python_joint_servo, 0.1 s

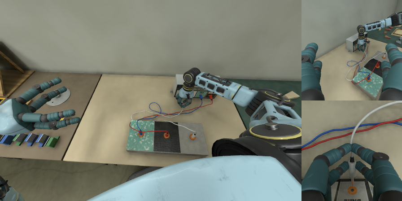R joints 34 61 -50 92 71 -84 -44, 430 -363 49, -11 5 -99, 39 92 0, 0, tips 19 -6 131, 19 5 132, -19 13 130, -19 -11 130. L joints 4 20 22 139 -80 86 -124, 373 140 401, 30 -94 -16, -95 -30 -4, 112, tips 19 66 131, 19 -66 131, -19 -66 131, -19 66 131. Torso joints 781. Base. Camera 121 -26 651, 55 -20 -81, -34 -94 0
right.servo_j([0.597, 1.072, -0.869, 1.600, 1.235, -1.471, -0.769])
right.gripper.move(0.000)
right.move_thumb(0.019, -0.006, 0.131)
right.move_index(0.019, 0.005, 0.132)
right.move_middle(-0.019, 0.013, 0.130)
right.move_ring(-0.019, -0.011, 0.130)
left.servo_j([0.064, 0.357, 0.387, 2.418, -1.396, 1.502, -2.171])
left.gripper.move(0.112)
left.move_thumb(0.019, 0.066, 0.131)
left.move_index(0.019, -0.066, 0.131)
left.move_middle(-0.019, -0.066, 0.131)
left.move_ring(-0.019, 0.066, 0.131)
torso.move(0.781)
base.move(0.000, 0.000, 0.000)

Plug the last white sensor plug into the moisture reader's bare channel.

right.servo_j([0.596, 1.075, -0.869, 1.608, 1.224, -1.460, -0.762])
right.gripper.move(0.001)
right.move_thumb(0.019, 0.028, 0.104)
right.move_index(0.019, -0.043, 0.083)
right.move_middle(-0.019, -0.032, 0.092)
right.move_ring(-0.019, 0.033, 0.091)
